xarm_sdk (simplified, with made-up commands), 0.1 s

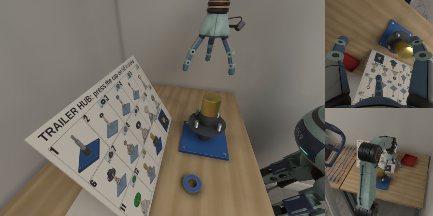R 441 -22 248, 0 0 -100, 0 100 0, 142, tips 0 -82 147, 71 41 147, -71 41 147. Base. Camera 469 513 418, 19 -80 -56, -97 -24 1
arm.set_servo_cartesian([441.0, -21.8, 248.1, -180.0, 0.0, -180.0])
arm.set_gripper_position(850)
arm.move_thumb(0.0, -81.8, 146.7)
arm.move_index(70.7, 40.8, 146.7)
arm.move_middle(-70.7, 40.7, 146.7)
base.move(0.0, 0.0, 0.0)

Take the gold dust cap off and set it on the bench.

arm.set_servo_cartesian([440.6, -21.8, 248.2, -180.0, 0.0, -180.0])
base.move(41.0, 9.2, 1.1)
